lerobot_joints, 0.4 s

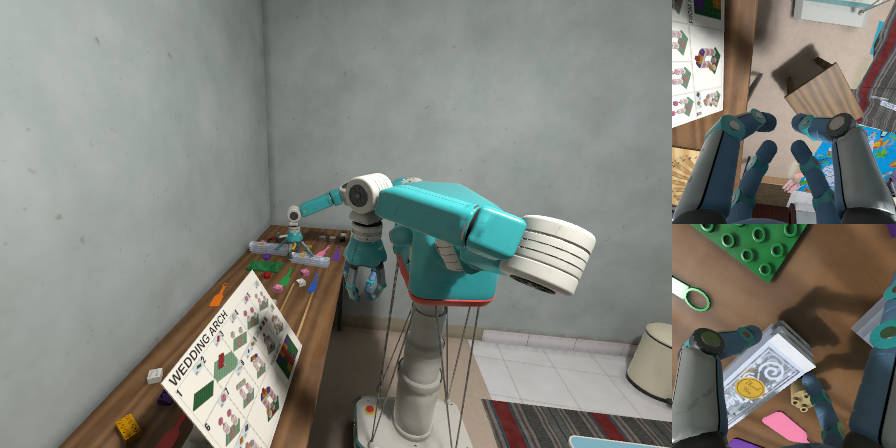R joints 67 52 -84 49 -82 67 -67, 566 -446 37, 1 0 -100, -24 -97 0, 54, tips 0 -34 123, 96 0 108, 0 33 123, -96 0 108. L joints 66 113 -42 128 -60 96 -89, 285 412 361, 0 0 -100, -62 -78 0, 23, tips 0 18 123, 18 0 123, 0 -18 123, -18 0 123. Torso joints 449. Base. Camera 336 978 710, 2 -94 -33, -100 -3 3
{"right_j1.pos": 67.0, "right_j2.pos": 52.1, "right_j3.pos": -84.1, "right_j4.pos": 49.3, "right_j5.pos": -82.4, "right_j6.pos": 66.7, "right_j7.pos": -66.9, "right_grip.pos": 43, "right_thumb_x.pos": 0.0, "right_thumb_y.pos": -33.9, "right_thumb_z.pos": 123.0, "right_index_x.pos": 96.3, "right_index_y.pos": 0.0, "right_index_z.pos": 108.5, "right_middle_x.pos": 0.0, "right_middle_y.pos": 33.4, "right_middle_z.pos": 123.2, "right_ring_x.pos": -96.3, "right_ring_y.pos": 0.0, "right_ring_z.pos": 108.5, "left_j1.pos": 65.8, "left_j2.pos": 112.5, "left_j3.pos": -42.2, "left_j4.pos": 128.0, "left_j5.pos": -60.3, "left_j6.pos": 95.6, "left_j7.pos": -89.4, "left_grip.pos": 18, "left_thumb_x.pos": 0.0, "left_thumb_y.pos": 18.4, "left_thumb_z.pos": 122.9, "left_index_x.pos": 18.1, "left_index_y.pos": 0.0, "left_index_z.pos": 123.4, "left_middle_x.pos": 0.0, "left_middle_y.pos": -18.2, "left_middle_z.pos": 123.2, "left_ring_x.pos": -18.2, "left_ring_y.pos": 0.0, "left_ring_z.pos": 123.2, "t1.pos": 448.7, "forward.pos": 0.0, "left.pos": 0.0, "turn_left.pos": 0.0}

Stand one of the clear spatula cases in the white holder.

{"right_j1.pos": 67.0, "right_j2.pos": 52.1, "right_j3.pos": -84.1, "right_j4.pos": 49.3, "right_j5.pos": -82.4, "right_j6.pos": 66.7, "right_j7.pos": -66.9, "right_grip.pos": 30, "right_thumb_x.pos": 0.0, "right_thumb_y.pos": -24.9, "right_thumb_z.pos": 123.0, "right_index_x.pos": 96.0, "right_index_y.pos": 0.0, "right_index_z.pos": 108.8, "right_middle_x.pos": 0.0, "right_middle_y.pos": 24.7, "right_middle_z.pos": 123.3, "right_ring_x.pos": -96.0, "right_ring_y.pos": 0.0, "right_ring_z.pos": 108.8, "left_j1.pos": 65.8, "left_j2.pos": 112.5, "left_j3.pos": -42.1, "left_j4.pos": 128.0, "left_j5.pos": -60.3, "left_j6.pos": 95.7, "left_j7.pos": -89.4, "left_grip.pos": 18, "left_thumb_x.pos": 0.0, "left_thumb_y.pos": 18.6, "left_thumb_z.pos": 123.0, "left_index_x.pos": 17.8, "left_index_y.pos": 0.0, "left_index_z.pos": 123.6, "left_middle_x.pos": 0.0, "left_middle_y.pos": -17.9, "left_middle_z.pos": 123.4, "left_ring_x.pos": -17.9, "left_ring_y.pos": 0.0, "left_ring_z.pos": 123.4, "t1.pos": 448.7, "forward.pos": 0.0, "left.pos": 0.0, "turn_left.pos": 0.0}
